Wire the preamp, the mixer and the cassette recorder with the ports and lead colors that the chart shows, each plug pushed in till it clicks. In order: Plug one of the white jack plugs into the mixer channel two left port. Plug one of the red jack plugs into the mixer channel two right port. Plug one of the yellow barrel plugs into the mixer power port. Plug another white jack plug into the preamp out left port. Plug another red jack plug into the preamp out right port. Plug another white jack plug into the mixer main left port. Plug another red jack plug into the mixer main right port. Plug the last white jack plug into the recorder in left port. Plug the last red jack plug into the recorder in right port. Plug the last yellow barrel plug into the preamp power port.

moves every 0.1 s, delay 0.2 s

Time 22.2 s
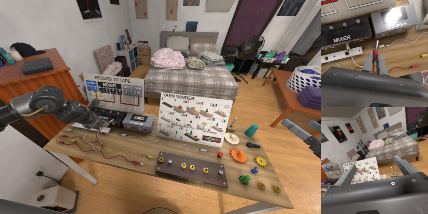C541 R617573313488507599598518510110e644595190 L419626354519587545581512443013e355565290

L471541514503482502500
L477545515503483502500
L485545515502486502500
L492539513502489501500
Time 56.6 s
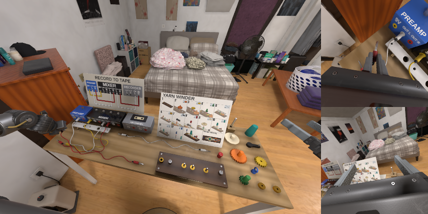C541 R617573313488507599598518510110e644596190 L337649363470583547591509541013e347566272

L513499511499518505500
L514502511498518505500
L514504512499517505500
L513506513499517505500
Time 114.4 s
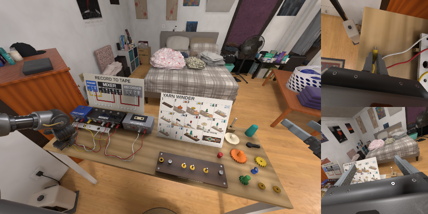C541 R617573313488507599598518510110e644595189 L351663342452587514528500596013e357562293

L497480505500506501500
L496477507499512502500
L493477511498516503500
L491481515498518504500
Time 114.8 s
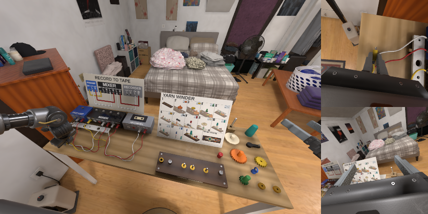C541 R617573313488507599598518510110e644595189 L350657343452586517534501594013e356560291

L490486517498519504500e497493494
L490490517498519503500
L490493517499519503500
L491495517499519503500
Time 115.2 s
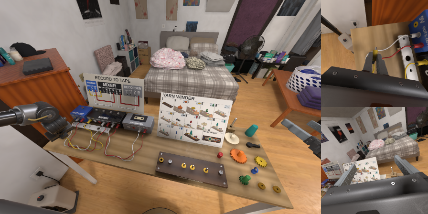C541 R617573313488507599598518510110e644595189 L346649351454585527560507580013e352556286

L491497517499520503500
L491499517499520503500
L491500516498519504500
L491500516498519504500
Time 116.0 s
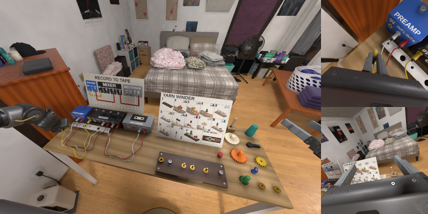C541 R617573313488507599598518510110e644595189 L338647365466583544591517538013e350556281

L492501517498519504500
L492502518498519504500e506507510
L491504519498519503500
L492507520499519503500
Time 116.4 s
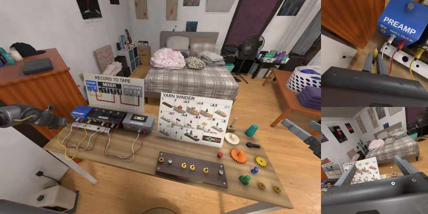C541 R617573313488507599598518510110e644595189 L334648373476583551597523508013e351558283

L494511521499517503500
L497514518499514502500
L499513513499508501500
L500511508500503501500
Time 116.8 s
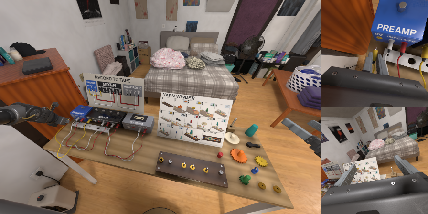C541 R617572313488507599598518510110e645595190 L332651381485583553595526485013e355560289

L501507503
L501503500
hold
hold
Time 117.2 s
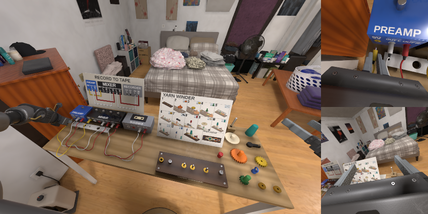C541 R617572313488507599598518510110e645595190 L332655385487583554594527480013e359564295

L500500499
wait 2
L500500500
L501500502
L501500504
L501500504
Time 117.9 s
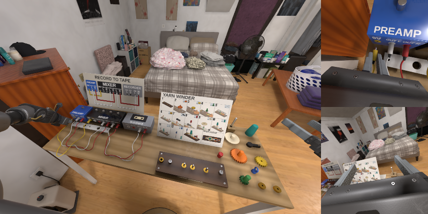C541 R617572313488507599598518510110e645595190 L332655385487583554594527481013e359564295

L501500504
L501500504
L502500504
L501500504
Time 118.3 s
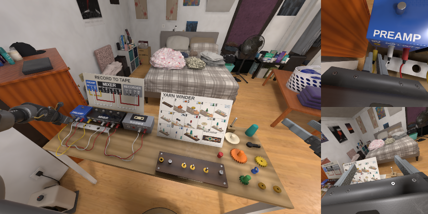C541 R617572313488507599598518510110e644595190 L332655387487583554594527480013e360565297

L501499504
L502499505
L502500505
L501500506
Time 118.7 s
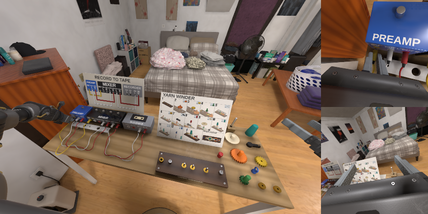C541 R617572313488507599598518510110e644595190 L332655389487583554594527480013e362566299

L501500506
L501500508
L501500509
L502501510
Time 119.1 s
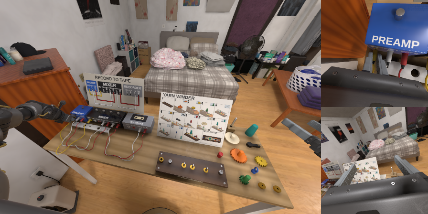C541 R617572313488507599598518510110e644595190 L333655391487584553594527480013e364566302

L501501509
hold
Re504487496 L502501508
R499501501
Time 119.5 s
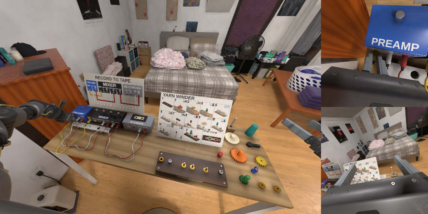C541 R617572313488507599598518510110e644595191 L333655392487584552594527480013e365567304

hold
hold
L501500504
Re498511509 L499500500502501500514
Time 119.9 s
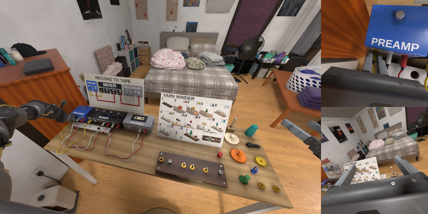C541 R617573313488507599598518510110e645593189 L333656392487584552594527480013e366568304

L499500499502501500510
hold
hold
R499500499e506487499 L500500498
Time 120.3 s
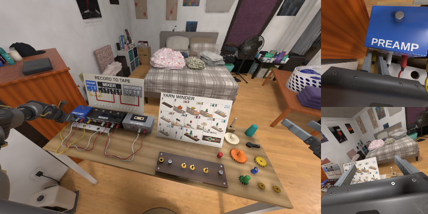C541 R617573313488507599598518510110e644596189 L333655391487583553594527480025e364567302

Re505490501 L499499497
hold
Re500505505
hold
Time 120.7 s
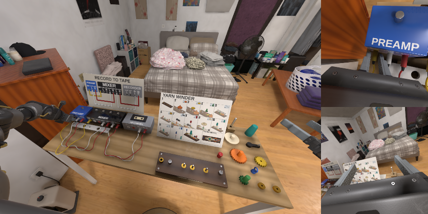C541 R617573313488507599598518510110e645593189 L333655391487583554594528480023e364567301

R501500498e499505505 L502500500
hold
hold
hold
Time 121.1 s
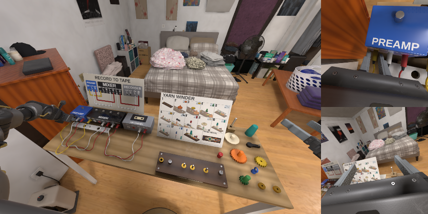C541 R617573313488507599598518510110e644595189 L333655391487583554594528480023e364567301

L501496496
L502490493
L503482487
L505475481
L509470475502500499500
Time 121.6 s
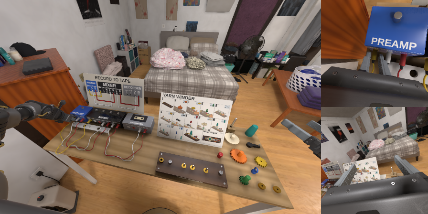C541 R617573313488507599598518510110e644596189 L333654390487583554594528480023e362565300

L513467471503501499540
L517468467504502499540
L520470466505502499540
L522474466506502498540
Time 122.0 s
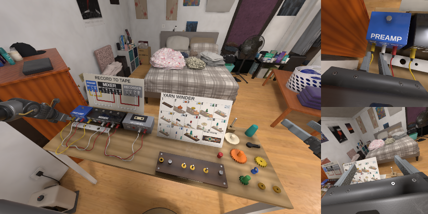C541 R617573313488507599598518510110e644596189 L337642381487582556594528481023e352556285

L522477469505502498540
L519482473504501499500
L515485478503501499500
R500501499 L510490484
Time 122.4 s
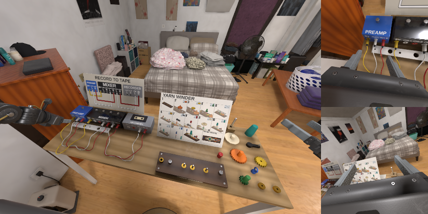C541 R617573313488507599598518510110e644596190 L346630368490578562594528480079e344556265

L507494489
hold
L501500498
hold
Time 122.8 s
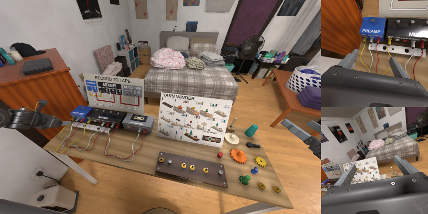C541 R617573313488507599598518510110e644596190 L351625360491576565594528480090e342558255

hold
hold
hold
hold
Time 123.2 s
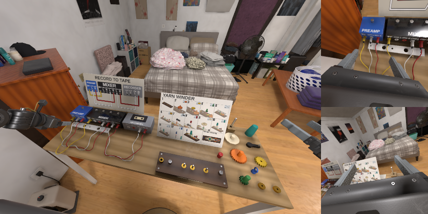C541 R617573313488507599598518510110e644596189 L351625360491576564594527480090e342558255

hold
hold
hold
hold
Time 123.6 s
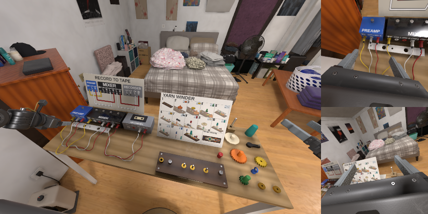C541 R617573313488507599598518510110e644596189 L351625360492576564594527480090e342558255

done
